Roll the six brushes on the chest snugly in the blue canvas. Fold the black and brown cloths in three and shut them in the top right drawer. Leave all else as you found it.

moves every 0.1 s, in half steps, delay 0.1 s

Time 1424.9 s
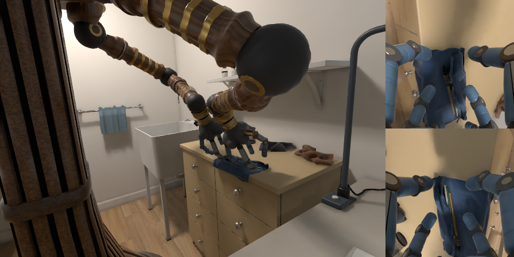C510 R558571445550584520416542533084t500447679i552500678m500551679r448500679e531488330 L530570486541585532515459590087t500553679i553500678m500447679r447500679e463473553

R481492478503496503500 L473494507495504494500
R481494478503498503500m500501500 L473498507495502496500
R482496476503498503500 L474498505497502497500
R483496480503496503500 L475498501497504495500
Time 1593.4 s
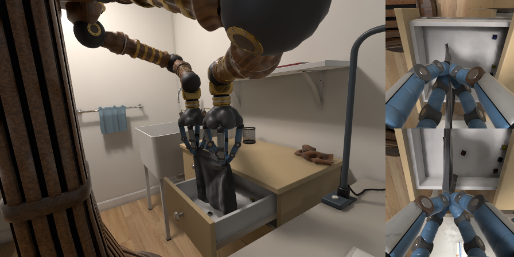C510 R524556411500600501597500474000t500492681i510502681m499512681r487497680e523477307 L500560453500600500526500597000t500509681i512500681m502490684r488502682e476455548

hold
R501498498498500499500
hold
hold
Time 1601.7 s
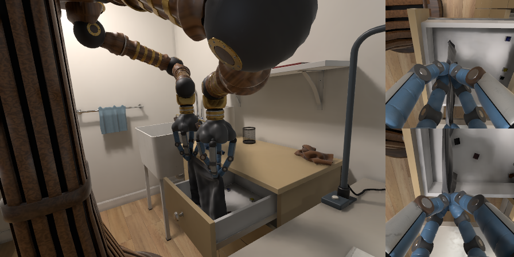C510 R518565409498600500596502473000t500492681i510502681m499512681r487497680e519480306 L494563450499600499526501596000t500509681i512500681m502490684r488502682e476458547

R523490515501500498500 L522492517501500496500e503482505
R525494516 L522496517
R523498513 L523498515
R521500513 L521500514
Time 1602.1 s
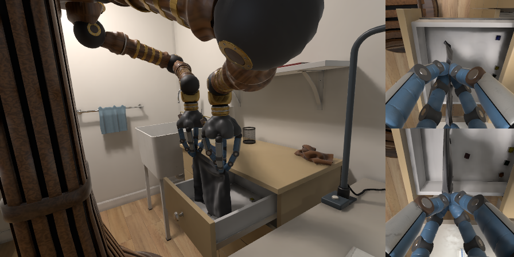C510 R524564412499600500596501474000t500492681i510502681m499512681r487497680e522480309 L500562454500600500526500596000t500509681i512500681m502490684r488502682e476455548

R518500511 L517498513
R512500508 L512498510
R509498505 L507500506
hold
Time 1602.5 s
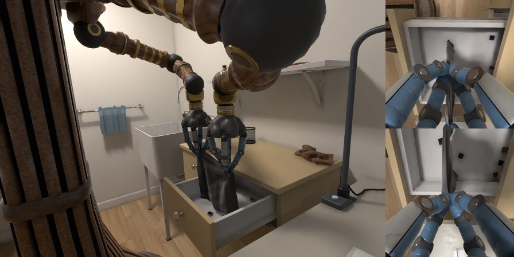C510 R528564414499600500596501474000t500492681i510502681m499512681r487497680e523481311 L504562456500600500526500596000t500509681i512500681m502490684r488502682e475455549

L498500501
hold
hold
hold
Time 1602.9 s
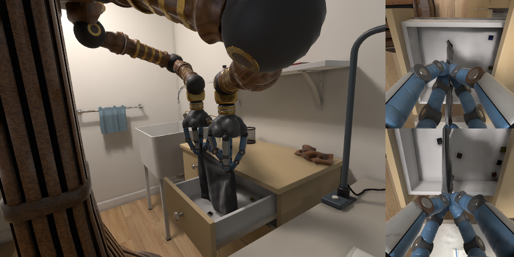C510 R528564414499600500596501474000t500492681i510502681m499512681r487497680e523481311 L504562456500600500526500596000t500509681i512500681m502490684r488502682e475455549

hold
hold
hold
hold
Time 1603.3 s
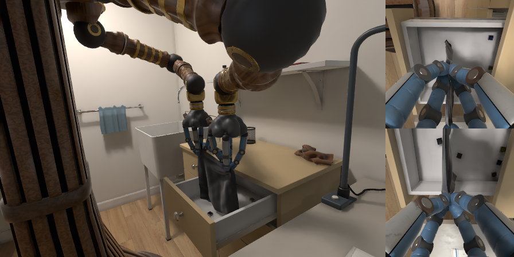C510 R528564414499600500596501474000t500492681i510502681m499512681r487497680e523481311 L504562456500600500526500596000t500509681i512500681m502490684r488502682e475455549

hold
hold
hold
hold
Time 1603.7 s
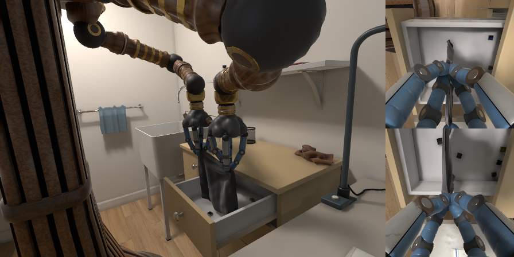C510 R528564414499600500596501474000t500492681i510502681m499512681r487497680e523481311 L504562456500600500526500596000t500509681i512500681m502490684r488502682e475455549

hold
hold
hold
hold
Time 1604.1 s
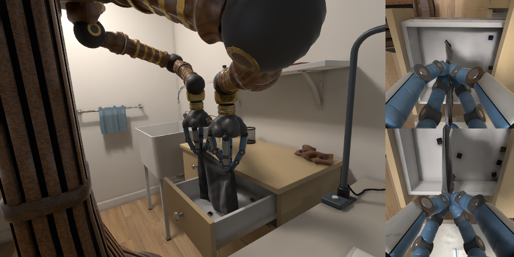C510 R528564414499600500596501474000t500492681i510502681m499512681r487497680e523481311 L504562456500600500526500596000t500509681i512500681m502490684r488502682e475455549

hold
hold
hold
hold
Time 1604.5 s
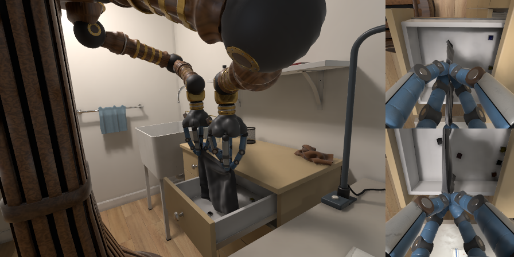C510 R528564414499600500596501474000t500492681i510502681m499512681r487497680e523481311 L504562456500600500526500596000t500509681i512500681m502490684r488502682e475455549

hold
hold
hold
hold
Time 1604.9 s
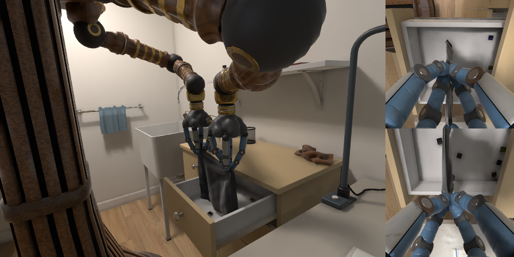C510 R528564414499600500596501474000t500492681i510502681m499512681r487497680e523481311 L504562456500600500526500596000t500509681i512500681m502490684r488502682e475455549

hold
hold
R496504499 L496502501
R494508498 L492506500
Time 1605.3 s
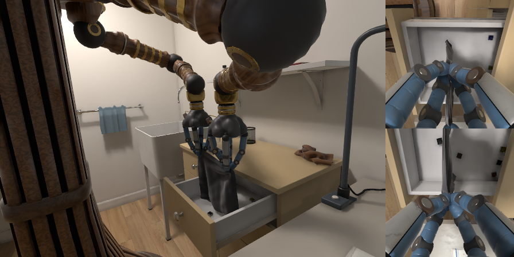C510 R528564414499600500597501474000t500492681i510502681m499512681r487497680e523481311 L504562456500600500526500596000t500509681i512500681m502490684r488502682e475455549

R490510497 L490510497
R489512495 L488512497
R487514494 L485514495
R486516492 L483516493
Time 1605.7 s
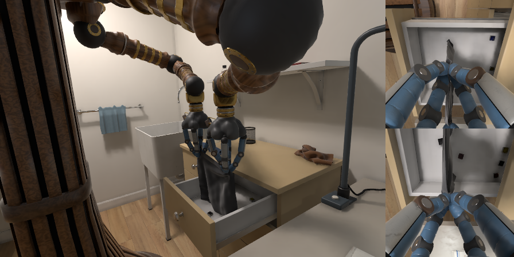C510 R526567414499600500597501474000t500492681i510502681m499512681r487497680e522482310 L502564455500600500526500596000t500509681i512500681m502490684r488502682e475457548

R482516491 L481518492
R480516490 L478516491
R477512487e492498491 L474512488
R475508486e493496490 L474508488
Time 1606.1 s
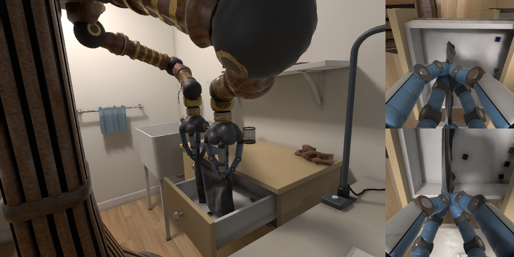C510 R523570412499600500596501474000t500492681i510502681m499512681r487497680e519482309 L499568453500600500526500596000t500509681i512500681m502490684r488502682e475460547

R473506486e491498489 L472506488
R471506485 L470506487
R472506483 L470506487e505506489
R472506483 L469506485
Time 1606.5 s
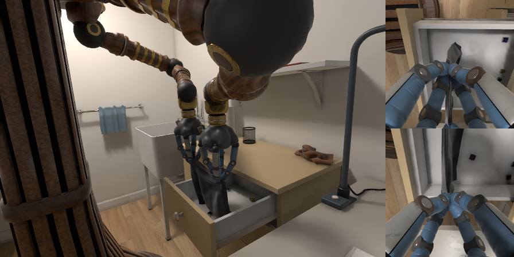C510 R517571408499600500597501474000t500492681i510502681m499512681r487497680e517482306 L493569450500600500526500596000t500509681i512500681m502490684r488502682e475462545

R471508485 L471508485
R473510486 L470510487499500502500
R475512486498500501500 L472512488499500504500
R475512486497500503500 L474514488499500504500
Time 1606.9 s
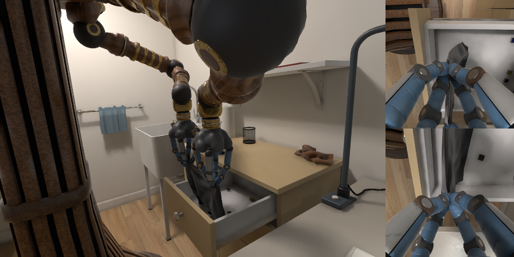C510 R512574405499600500596501474000t500492681i510502681m499512681r487497680e514483303 L488571446499600500526501596000t500509681i512500681m502490684r488502682e476465543

R477516487496500505500 L476516491497500503500
R478516489496500505500 L476516491496500505500
R480518490496500505500 L478518491496500507500
R482520491496500507500 L479520492496500507500
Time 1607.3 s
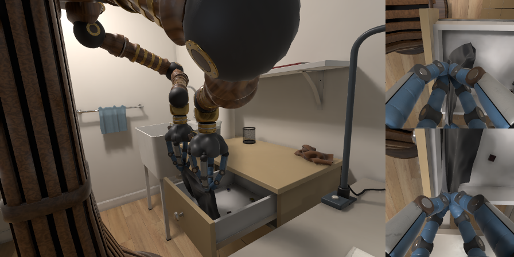C510 R508577403496600498596504473000t500492681i510502681m499512681r487497680e512484303 L484574444496600498526503596000t500509681i512500681m502490684r488502682e475468542

R484520491496500507500 L483520493496500505500
R485518494496500505500 L485518495496500505500
R487516494497500503500 L487516496496498505500
R491514495497498503500 L488514497
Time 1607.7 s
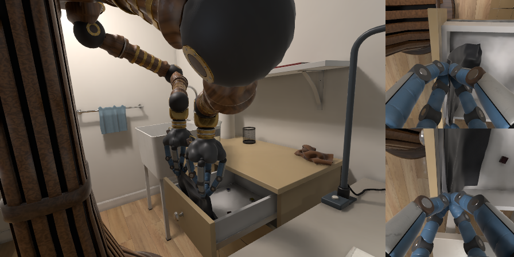C510 R505581401491600496596507473000t500492681i510502681m499512681r487497680e512485304 L481579442492600495526507596000t500509681i512500681m502490684r488502682e473472542

R493510496497498503500 L492510498499500504500
R494508498497500503500 L494508500
L494504500
hold
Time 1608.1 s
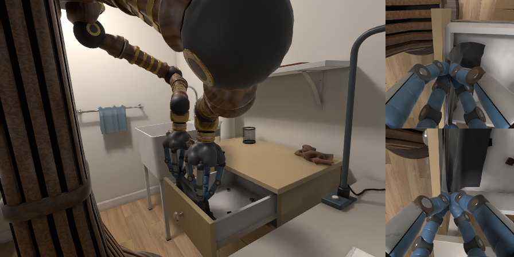C510 R504583401489599494596509473000t500492681i510502681m499512681r487497680e512486304 L480581442490599495526508596000t500509681i512500681m502490684r488502682e473473542

R497500497 L496500501
hold
hold
hold
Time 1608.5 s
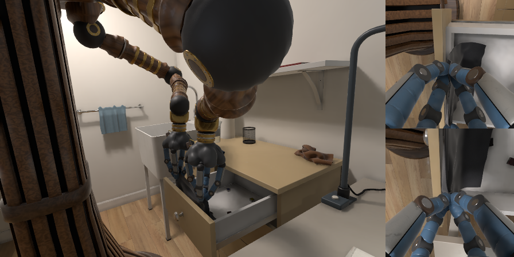C510 R504583401489599494596509473000t500492681i510502681m499512681r487497680e512486304 L480581442490599495526508596000t500509681i512500681m502490684r488502682e473473542

hold
R498502499 L498502501
R498504499 L498504501498500501500
R498508499 L496506501
R498510499 L498506501
R499512498498500501500 L498508501
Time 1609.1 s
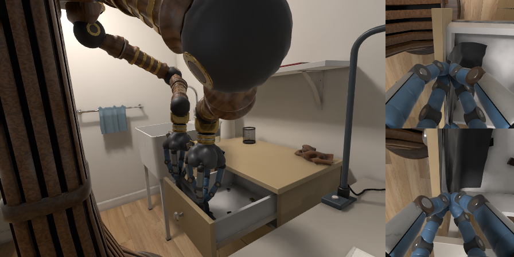C510 R504585401489599494596509473000t500492681i510502681m499512681r487497680e512486305 L480582442489599494525509596000t500509681i512500681m502490684r488502682e472474542

R499514498 L498510501499500502500
R500514500 L499512502
R502516501 L499514502500500500500
R503516503501500498500 L501516504501500498500
